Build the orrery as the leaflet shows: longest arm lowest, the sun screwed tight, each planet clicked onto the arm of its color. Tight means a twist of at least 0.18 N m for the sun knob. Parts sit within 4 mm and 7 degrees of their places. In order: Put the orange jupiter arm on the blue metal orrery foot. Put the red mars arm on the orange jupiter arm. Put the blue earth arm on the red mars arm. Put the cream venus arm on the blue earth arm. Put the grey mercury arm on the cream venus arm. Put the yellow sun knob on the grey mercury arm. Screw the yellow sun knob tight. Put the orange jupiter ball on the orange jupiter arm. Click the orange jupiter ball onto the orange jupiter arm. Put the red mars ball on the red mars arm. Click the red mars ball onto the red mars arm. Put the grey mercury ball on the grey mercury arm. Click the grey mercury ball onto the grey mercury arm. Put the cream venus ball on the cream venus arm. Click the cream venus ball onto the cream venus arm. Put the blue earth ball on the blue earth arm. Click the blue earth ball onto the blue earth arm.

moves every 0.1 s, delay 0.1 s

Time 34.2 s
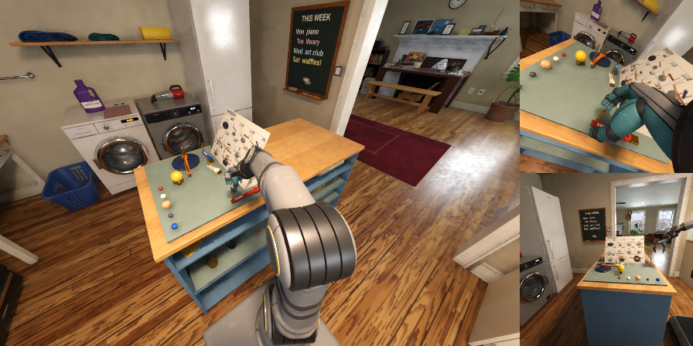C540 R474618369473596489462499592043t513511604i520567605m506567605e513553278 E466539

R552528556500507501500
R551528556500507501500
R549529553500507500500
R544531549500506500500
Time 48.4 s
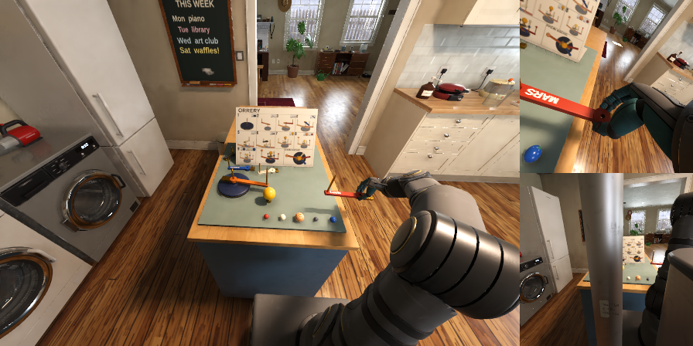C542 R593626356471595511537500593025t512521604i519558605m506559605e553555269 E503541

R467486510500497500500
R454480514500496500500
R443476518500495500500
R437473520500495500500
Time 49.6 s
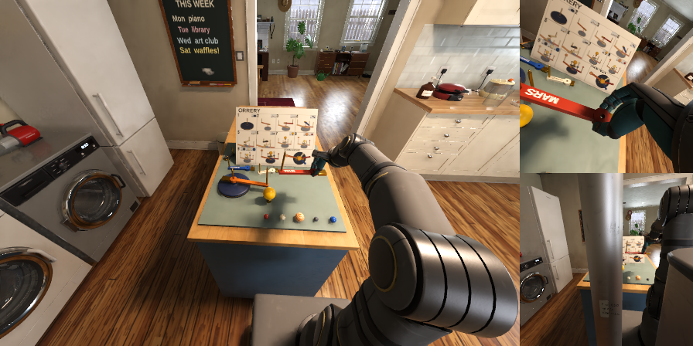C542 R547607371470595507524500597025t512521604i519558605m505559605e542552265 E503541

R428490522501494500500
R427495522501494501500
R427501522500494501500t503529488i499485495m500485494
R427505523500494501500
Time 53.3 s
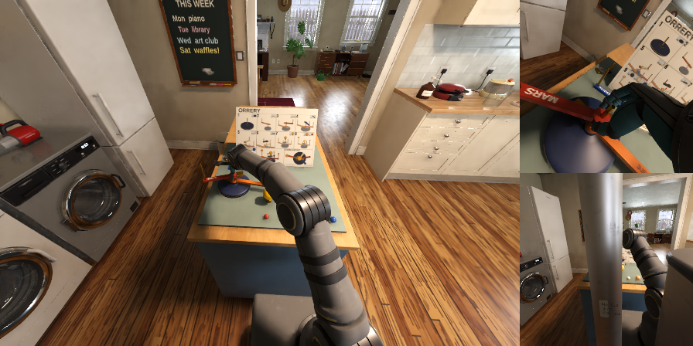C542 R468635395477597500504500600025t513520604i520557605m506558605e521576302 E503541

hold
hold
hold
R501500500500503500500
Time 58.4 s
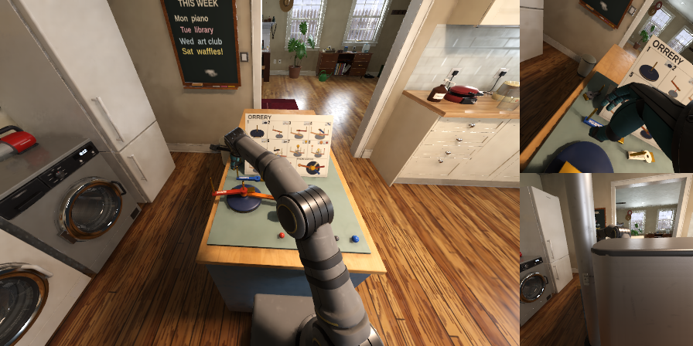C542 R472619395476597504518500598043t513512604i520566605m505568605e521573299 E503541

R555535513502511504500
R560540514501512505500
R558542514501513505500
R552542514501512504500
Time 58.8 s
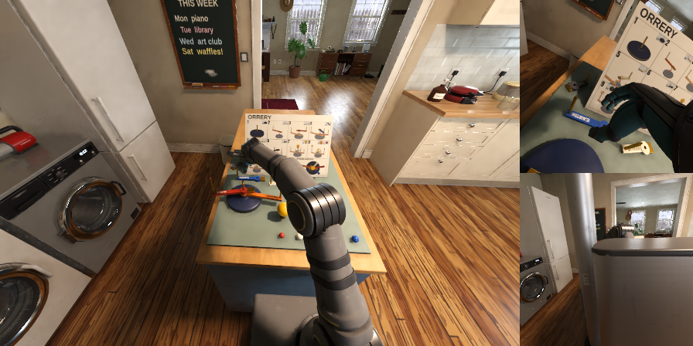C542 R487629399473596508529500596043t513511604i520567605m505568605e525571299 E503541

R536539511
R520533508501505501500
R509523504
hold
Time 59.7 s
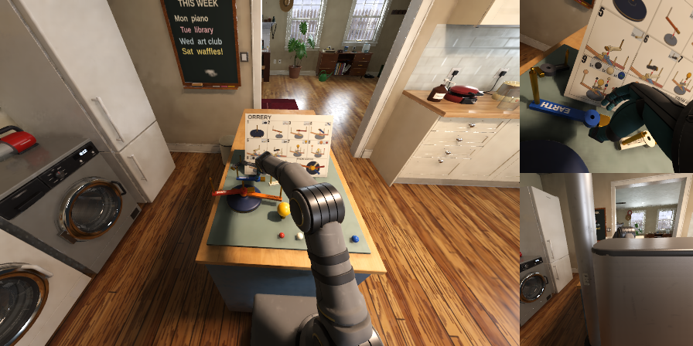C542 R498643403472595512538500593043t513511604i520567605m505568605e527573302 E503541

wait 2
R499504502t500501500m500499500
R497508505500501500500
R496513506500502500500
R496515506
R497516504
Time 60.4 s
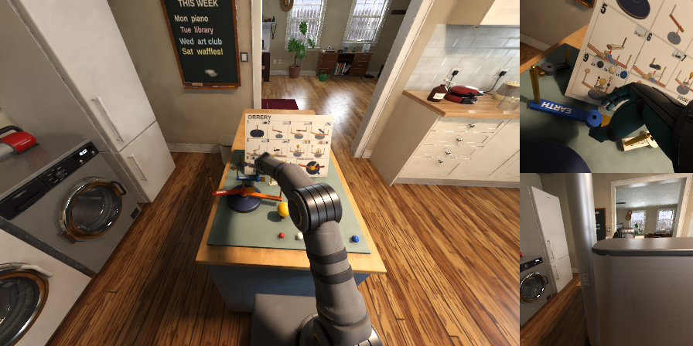C542 R497645404472595512538500592042t513512604i520567605m505567605e526575303 E503541

R497514503
R498510502
hold
hold
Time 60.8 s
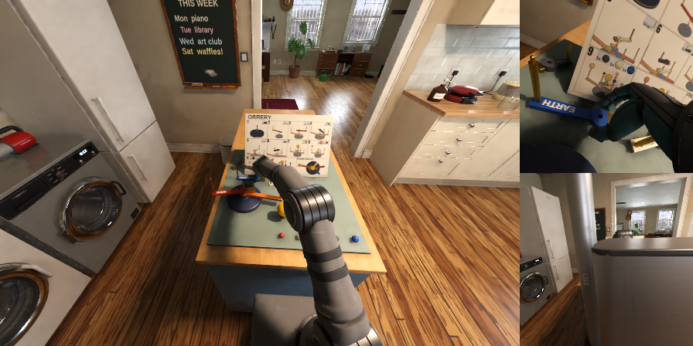C542 R496649405472595512539500592042t513512604i520567605m505567605e524577304 E503541

Rt500503500i500498500m500497500
Rt500508500i500492500m500492500
Rt500512500i500488500m500488500
Rt500503500i500496500m500497500
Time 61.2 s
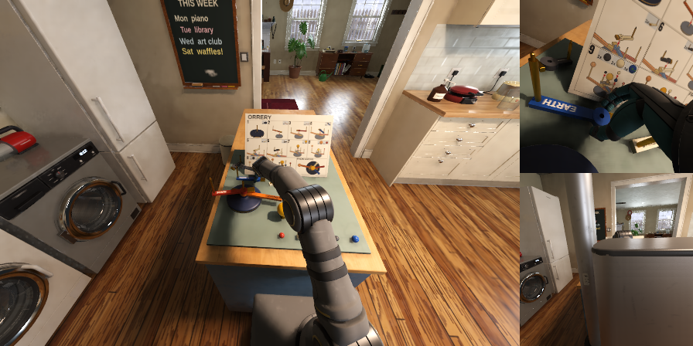C542 R496650405472595512539500592033t513516605i520563605m505562605e524578305 E503541

Rt501507499i499499500m500498499
Rt502520494i499494498m500492496
Rt503531488i498487496m499486494
Rt503530488i498486496m499485494
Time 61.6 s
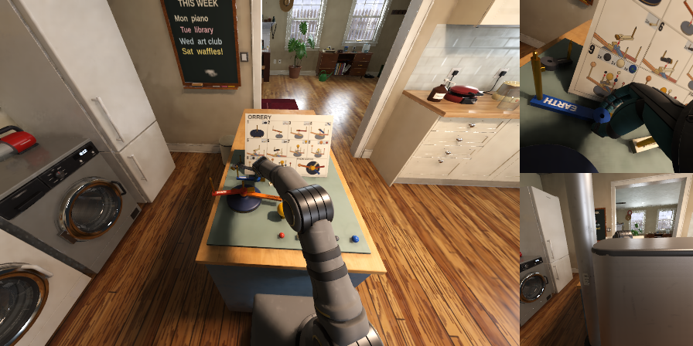C542 R496650405472595512539500592027t513520604i520560605m505560605e524578305 E503541

Rt503531487i498483495m499482493
hold
hold
Rt502531487
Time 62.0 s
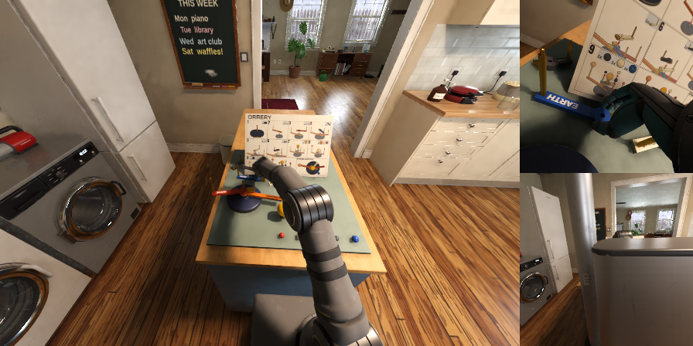C542 R496650405472595512539500592024t514522604i520559605m504559605e524578305 E503541

hold
hold
R500490498
R500482496
R498474492500503501500
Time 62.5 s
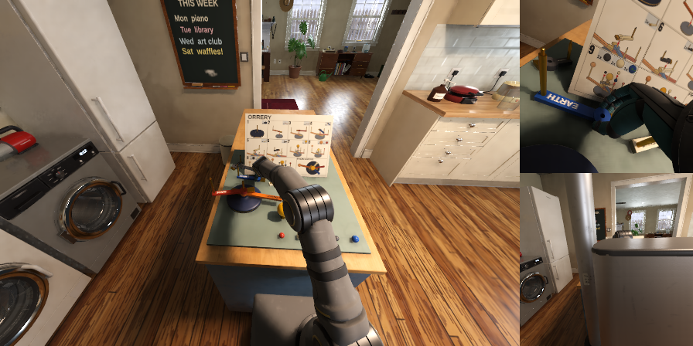C542 R496649405472595512539500592024t513521604i520558605m504559605e524578304 E503541

R496471486500508500500
R491466476500514500500
R487460465500520500500
R484454456500524500500
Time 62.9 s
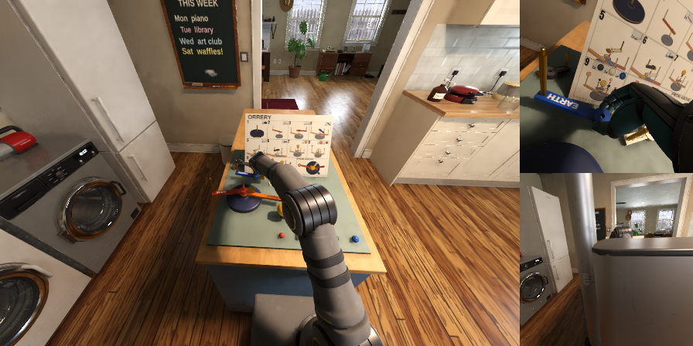C542 R494641401473595515546500589024t513521604i520558605m504559605e523573300 E503541

R483451451500527500500
R482450449500528500500
R482451448500528500500
R482452449500528500500
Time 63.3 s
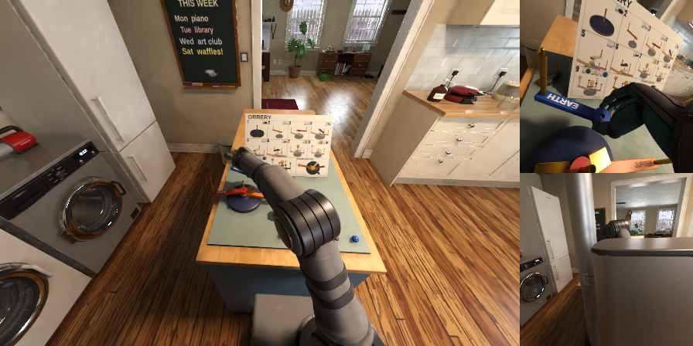C542 R489627387477595521568500573024t513521604i520558605m504559605e518566289 E503541

R483454452499526500500t501531486m501484494
R486461460499522500500
R490470470499517500500
R494481481
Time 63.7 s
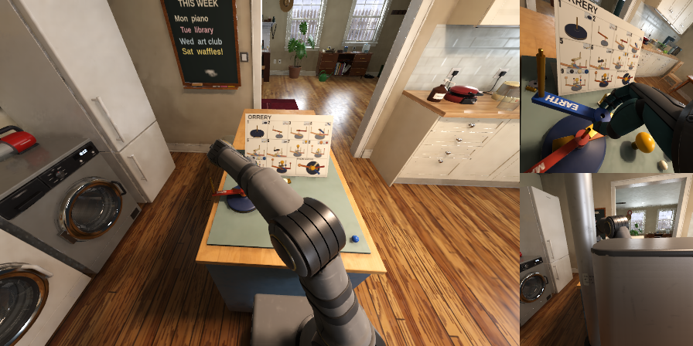C542 R484614374483595526584500554024t512522604i520558605m505559605e516562281 E503541

R497490490500506499500
hold
hold
hold
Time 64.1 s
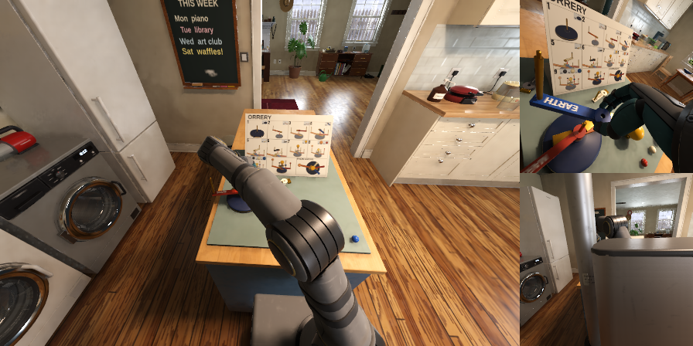C542 R483610370486595528588500548024t511522604i520558605m505560605e515562279 E503541

R501499500
Rt505530487
hold
hold
R499506506498500500500
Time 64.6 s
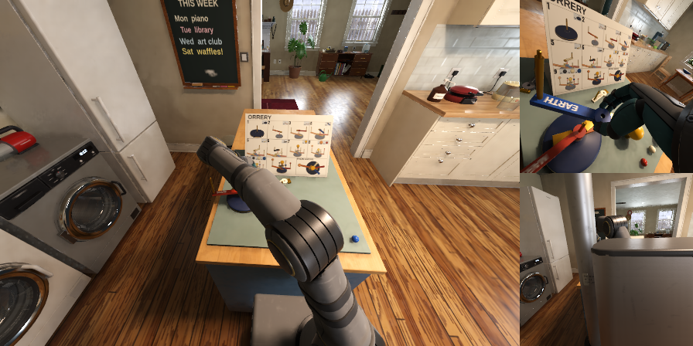C542 R483610370486595528588499548024t511522604i520558605m505560605e515562279 E503541

R497512511497500499500
R496519514496500499500
R496522513496500499500
R498523509
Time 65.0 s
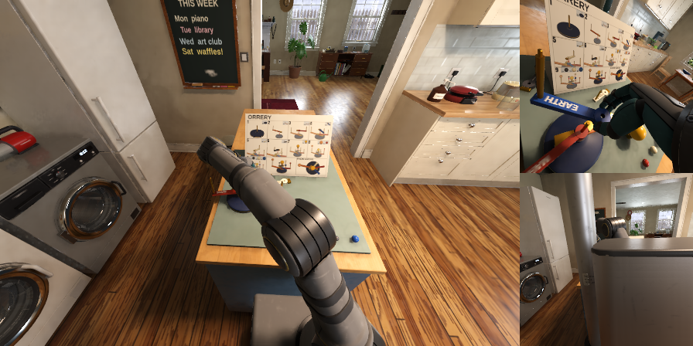C542 R482613372486596525588500548024t511522604i520558605m505559605e513564282 E503541

R499522505
R500521503
R500522501
R501528500
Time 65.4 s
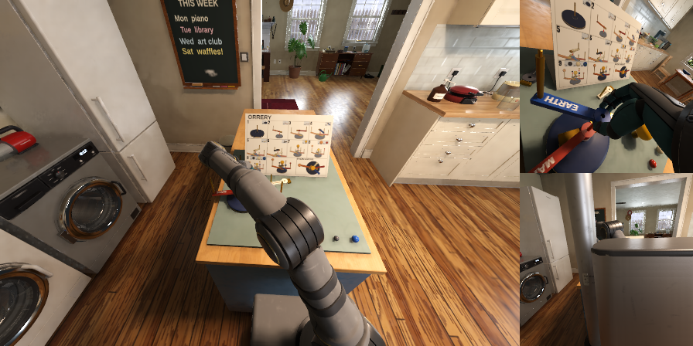C542 R481620374487596523588501548024t511522604i520558605m505559605e511567285 E503541

R501534500
R501536500
R501532500e498505506
R501522500t505531487
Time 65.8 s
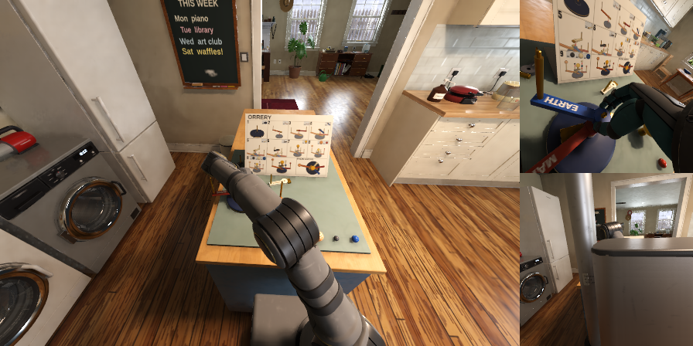C542 R481629374487596523588500547024t511522604i520558605m505560605e509568286 E503541

hold
hold
hold
hold
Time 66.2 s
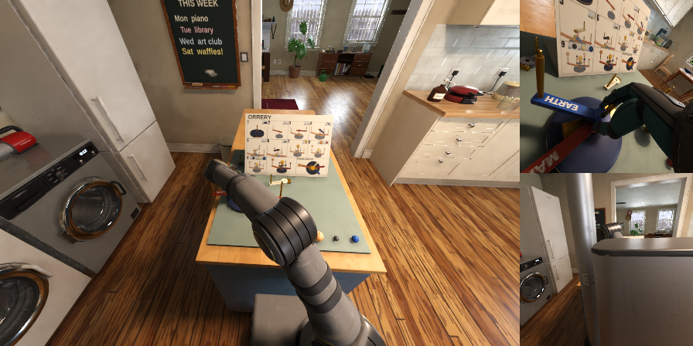C542 R481635374487596523588501548024t512522604i520558605m505559605e509569287 E503541

hold
R501500501t502516495i499492498m500491497
Rt499500500i500499500m500499500
Rt500499500i500501500m500501500
Rt500499500i500502500m500502500
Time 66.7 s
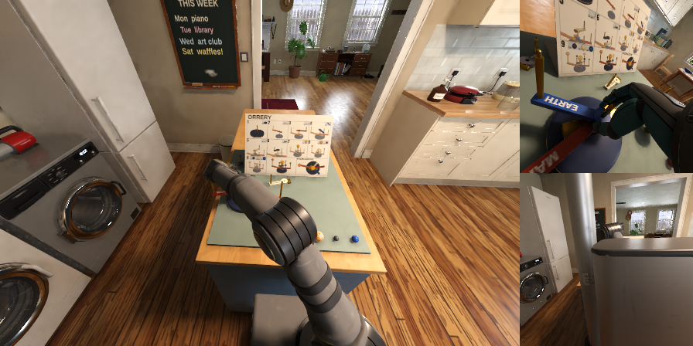C542 R481635375487596523588501548026t512520604i520558605m505560605e509569287 E503541

Rt501499500i500502500m500502500
R501499500t501498500i500503500m500503500
R502493499t501494500i500506500m500505500
R503486497t501496500i500504500m500503500
R507475495500499500500t500494500i500506500m500505500
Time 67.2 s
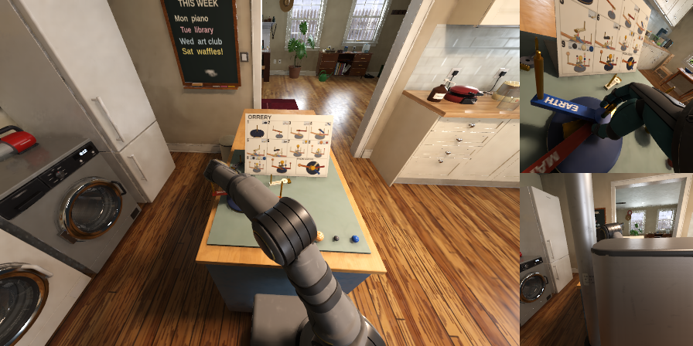C542 R481634374487596523588501548036t512516604i521564605m505565605e510569287 E503541

R513466494500497500500t500496500i499503500m500502500
R525465496500491500500
R537469498500484500500
R548473500501478501500
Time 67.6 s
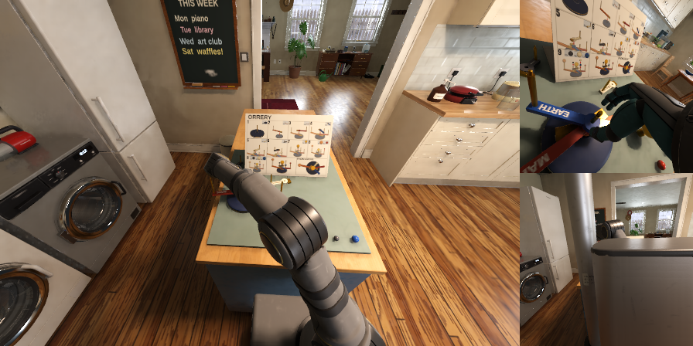C542 R484627373486596523587501550043t512511604i520567605m505568605e513565284 E503541

R555477502501475501500
R558481505501473501500
R558487509501472501500
R556496515501472501500
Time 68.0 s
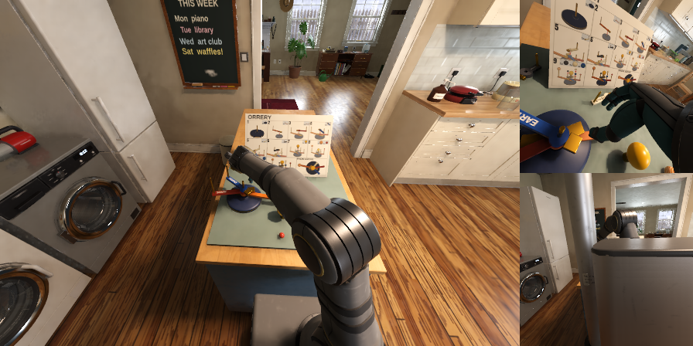C542 R498619373480596520573501569044t512511604i520567605m505568605e525557276 E503541

R555506522501472501500
R552518531501473501500
R551528539501473501500
R550536546502473501500
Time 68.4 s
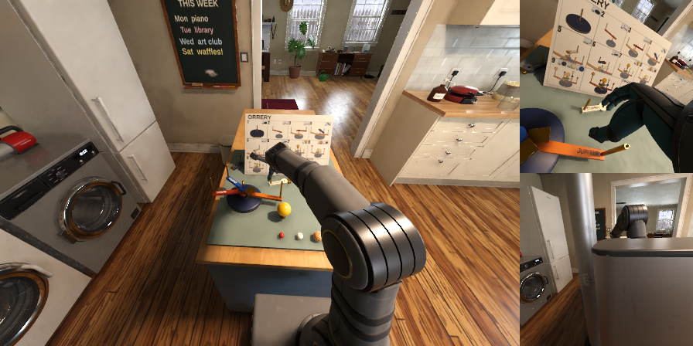C542 R516621380474596512547502588044t512511604i520567605m505568605e534556277 E503541

R548541548502474501500
R543542545503476501500
R534541538502480502500
R521537527502486502500
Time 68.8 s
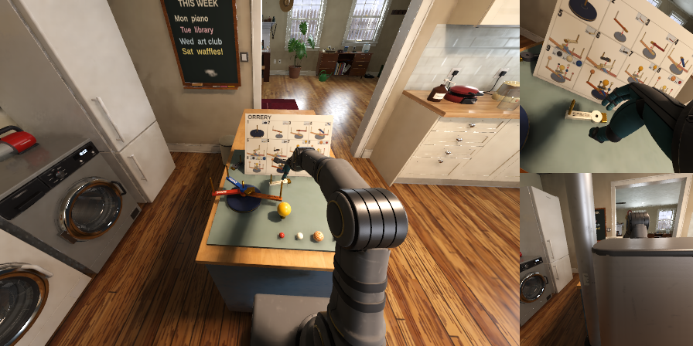C542 R527631391471596506525501597044t512511604i520567605m505568605e540561288 E503541

R510533517
R502523509501496501500
hold
hold
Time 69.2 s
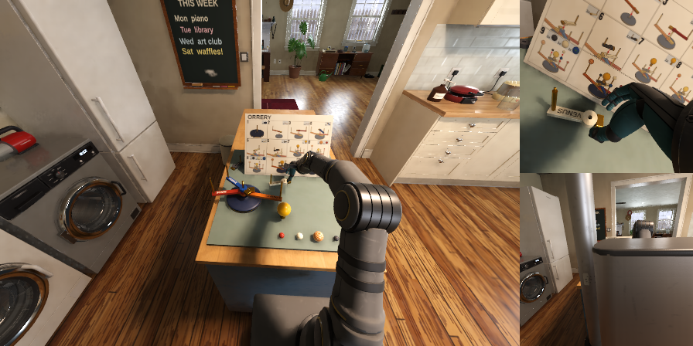C542 R533641398470595504513500599044t512511604i520567605m505568605e547568297 E503541

hold
hold
hold
hold
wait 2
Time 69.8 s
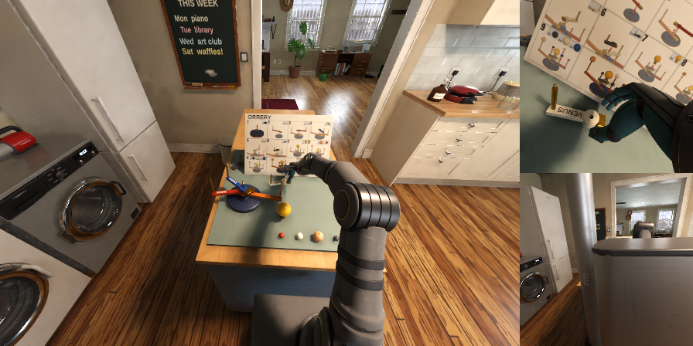C542 R532643399469595504513500599044t512511604i520567605m505568605e548569298 E503541

R498504502t500501500i500499500m500499500
R495509503
R493514505
R492516504
R494516503
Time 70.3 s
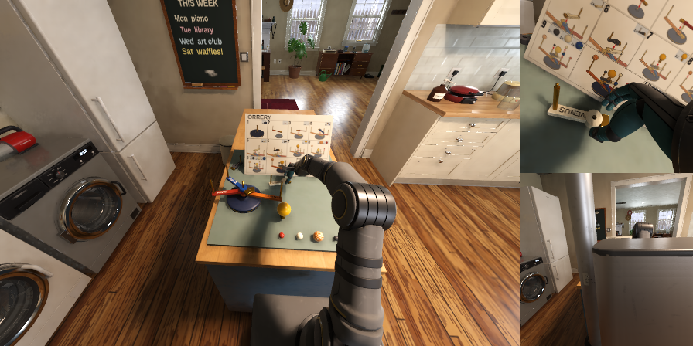C542 R531645399469595504513500599042t512512604i520567605m505567605e547570299 E503541

R496515502
R498511501
hold
hold
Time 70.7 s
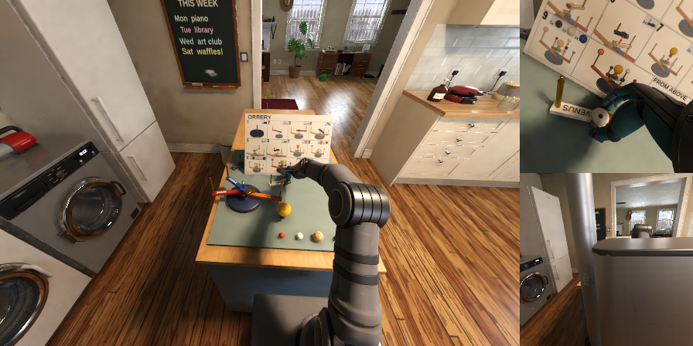C542 R529649400469595504513500599042t512512604i520567605m505567605e547572301 E503541

Rt500503500i500498500m500497500
Rt500508500i500492500m500491500
Rt500512500i500488500m500488500
Rt500502500i500498500m500498499
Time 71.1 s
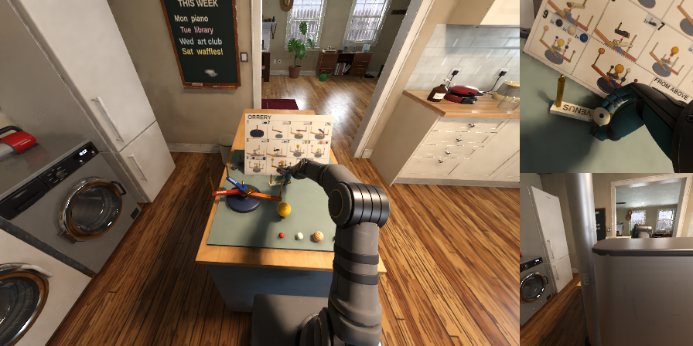C542 R529650400469595504513500599034t512516604i520562605m505563606e547572302 E503541

Rt501513497i500495499m500494497
Rt503525492i499490497m499489495
Ri499489497
Rt502522493i499488497m500488497
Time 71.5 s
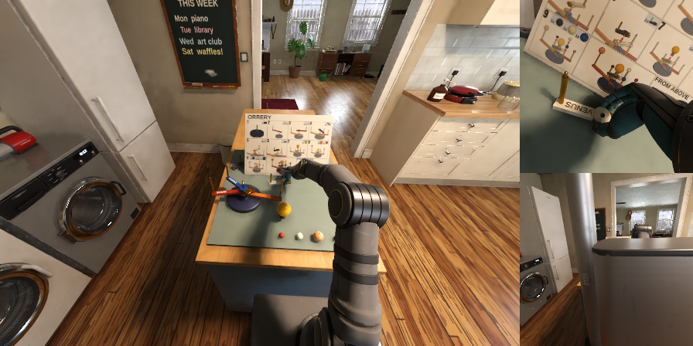C542 R529650400469595504513500599025t513522604i520559605m505560604e547572302 E503541

hold
hold
hold
hold
R499491500
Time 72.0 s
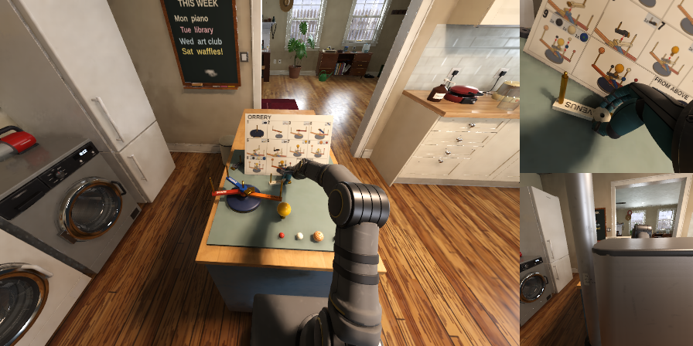C542 R529650400469595504513500599025t513521604i521559605m505559605e547572302 E503541

R498483499500499500500
R494474497500497500500
R488469493500494500500
R478462488500489500500t502524492i498488497m499488496
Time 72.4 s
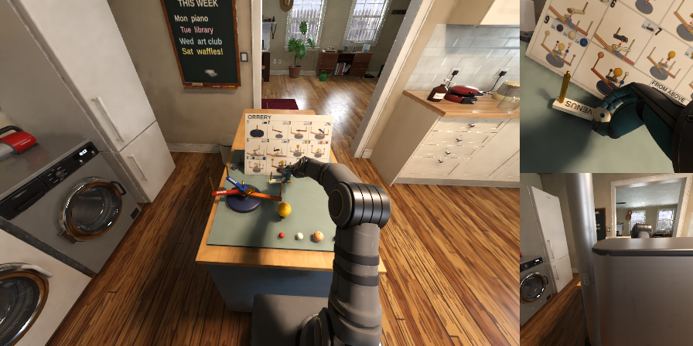C542 R529647400469595504512500599025t513521604i521559605m506559605e546571300 E503541

R469456483500485500500t503527490i497486496m499486495
R461451478500481500500t503530487i497485495m499485494
R456448476500479500500t503531487i498484495m500484494
R453450473500477500500
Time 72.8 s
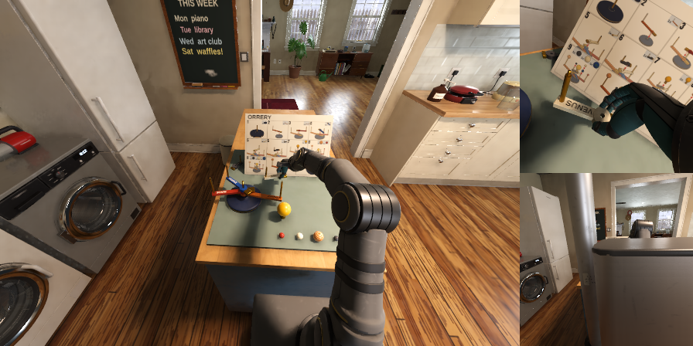C542 R521635396469595500499499600025t513521604i520559605m505559605e545566295 E503541

R450452472499476500500
R448458471499474500500
R446463471499474500500
R447469471500474501500
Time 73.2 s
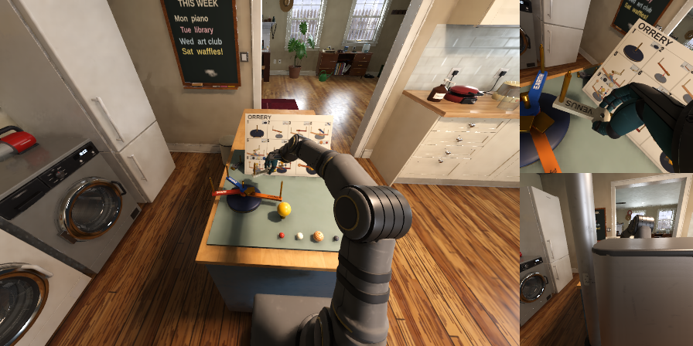C542 R505619386471595492473500596024t513522604i521558605m505559605e543562290 E503541

R450474473500476501500
R459480477500480501500
R469486482500485500500
R481492489
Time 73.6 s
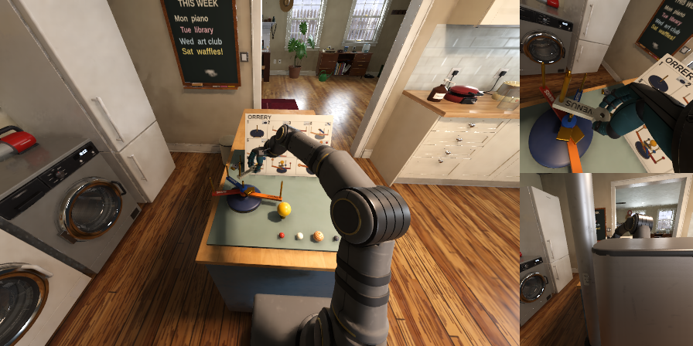C542 R491612379473595486452500588024t513522604i521558605m505559605e542562290 E503541

R491496495500495500500
R497498498
hold
Rt503530487m499485494
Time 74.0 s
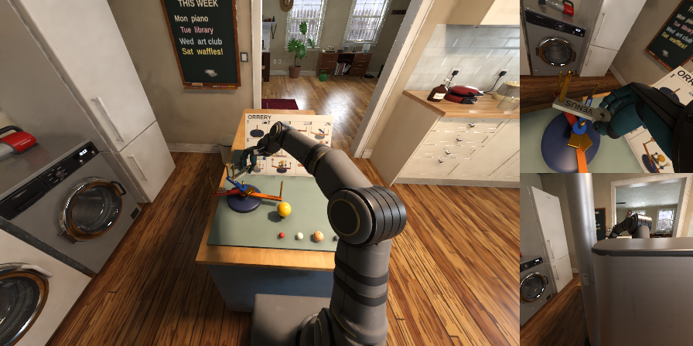C542 R487610376474595484445500584024t513522604i521558605m505559605e541562290 E503541

hold
hold
hold
hold
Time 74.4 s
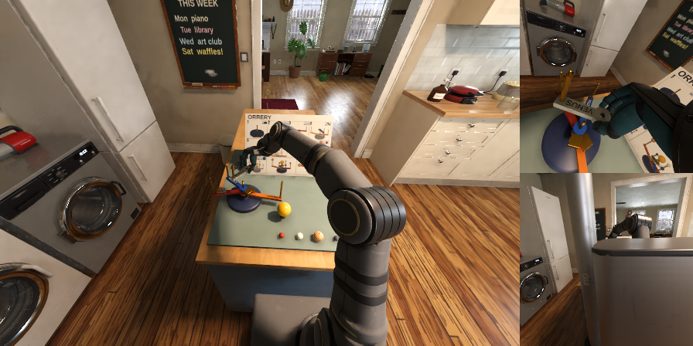C542 R487610376474595483445500584024t513522604i521558605m505559605e541562290 E503541

R496505498501498499500
R491511496502496498500
R487518494503494497500
R486521494503493496500
R489521496503495497500
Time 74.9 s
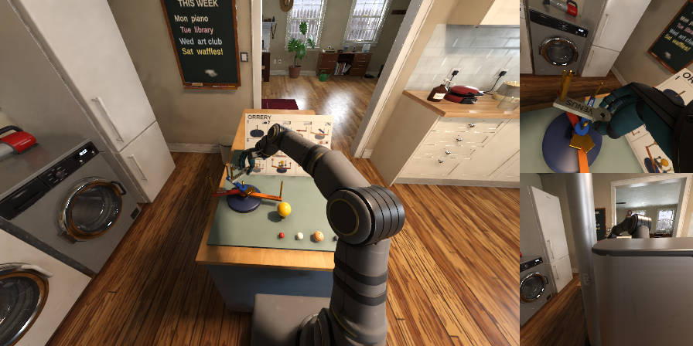C542 R484614375477596484442499581024t513522604i521558605m505559605e540562290 E503541

R493521497
R497520499
R500521499
R501524500
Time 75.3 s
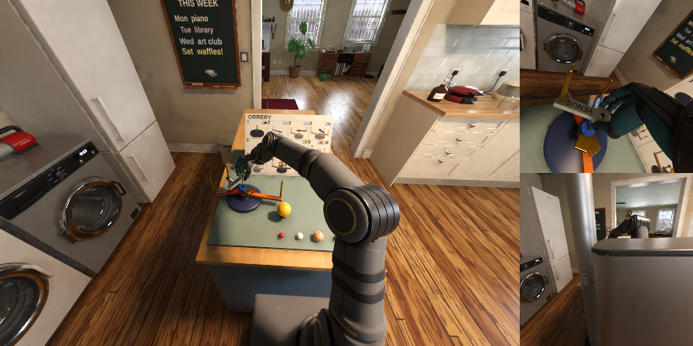C542 R482619374480597485439499579024t513522604i521558605m505559605e540563291 E503541

R501527500
R501529500
R501527500
R501519500
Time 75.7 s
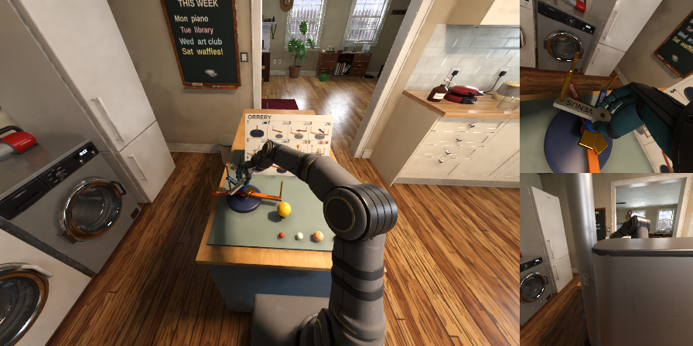C542 R482627374480597485439499579024t513522604i521558605m505559605e541564293 E503541

R500511500
hold
hold
hold
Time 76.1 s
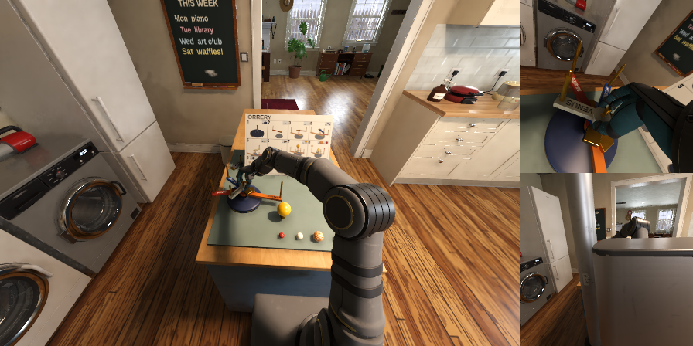C542 R482632374479597486439499579024t513522604i521558605m505559605e541565294 E503541

E502500
E519498
Ri497483494m501485495 E547495
E574492
E586490
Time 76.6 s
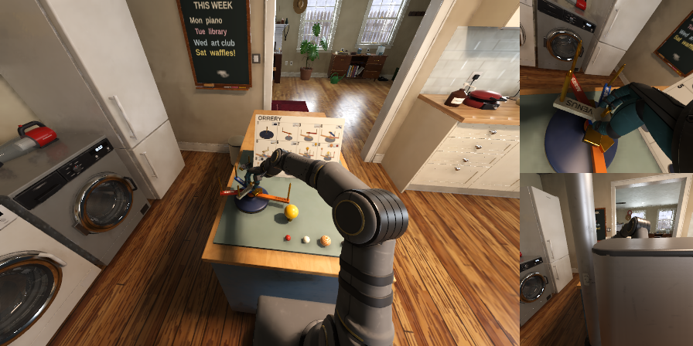C541 R502632375478597489450499587024t513521604i521558605m506559605e549565288 E510541

E574492
hold
hold
hold
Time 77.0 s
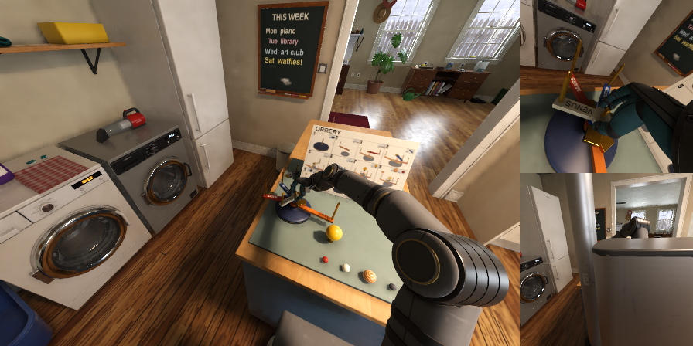C540 R537633370476597494473499596024t513521604i521558605m506559605e563566273 E524539

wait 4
Rt501518495i498491498m499492498
Rt500502500i500499500m500499500
Rt500499500i500501500m500501500
Rt500499500i500501500m501502500
Rt500499500i500502500m501502500
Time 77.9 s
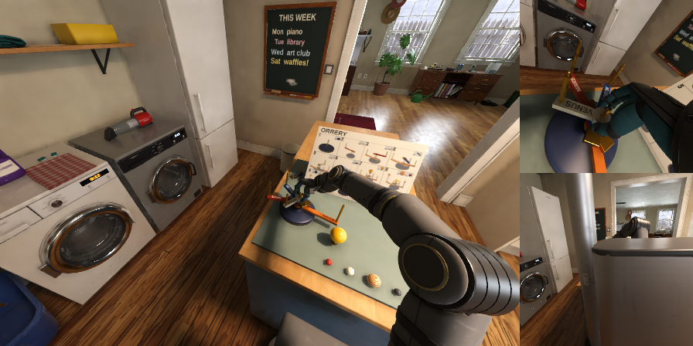C540 R539633369476597494474499597029t513519604i521560605m506561605e563566272 E525539

R501499500t500498500i500503500m500502500
R503494500t500494500i500506500m500505500
R504488500i499504500m499504500
R506478501t500496500i499502500m499501500
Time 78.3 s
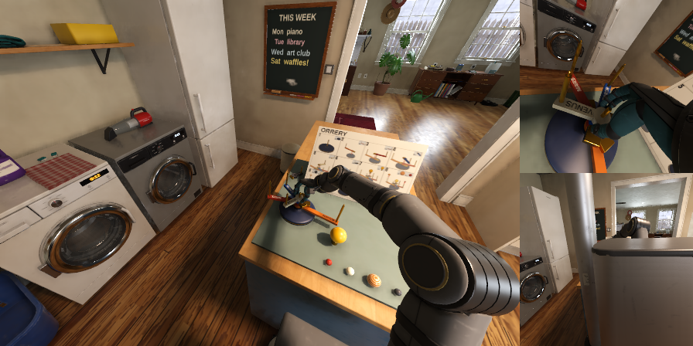C540 R540632369476597494474499597036t512516604i521564605m506565606e563566272 E525539

R506469501t500499500
R506458501
R505448501
R503440500
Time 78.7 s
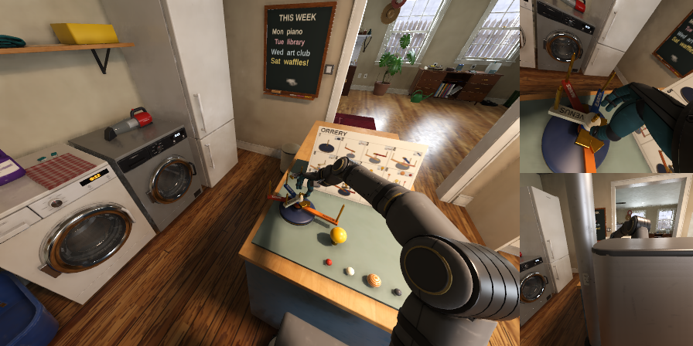C540 R541623370476597495474499597039t512513604i520565605m505565606e563564271 E525539

R502436500
R501436500
R501440499
R501451499
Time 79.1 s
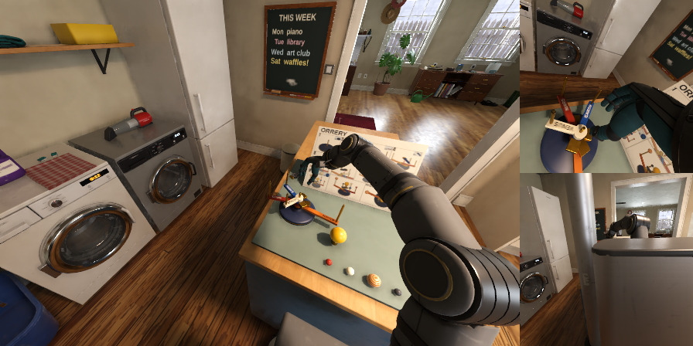C540 R542605370476597495474499597038t512513604i520565605m505565606e561563269 E525539

R501463499
R501477500
R501488500
hold
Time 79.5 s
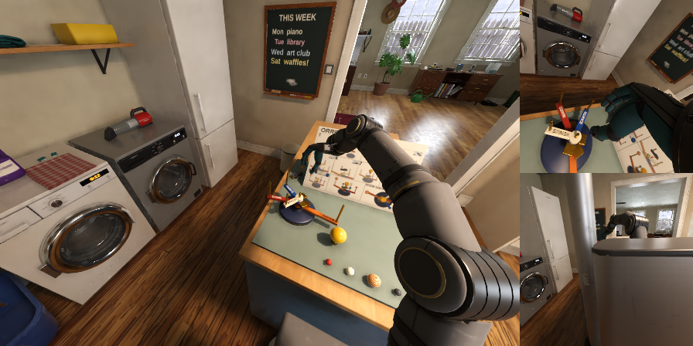C540 R542594370476597494474499597038t512513604i520565605m505565606e560563271 E525539

hold
hold
hold
B499505500
B498514500
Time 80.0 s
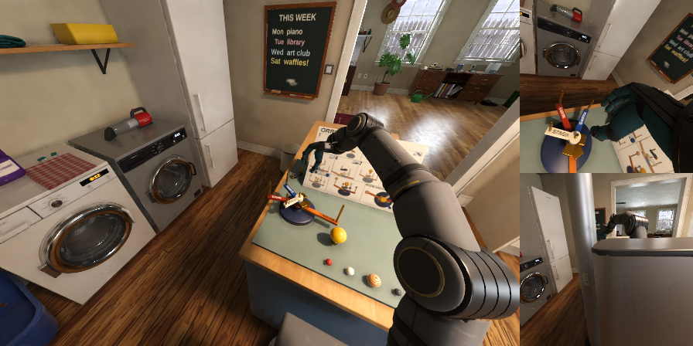C540 R542593370476597495474499597038t512513604i520565605m505565606e560564271 E525539

B495525500
B493535500
B491544500
B491552500
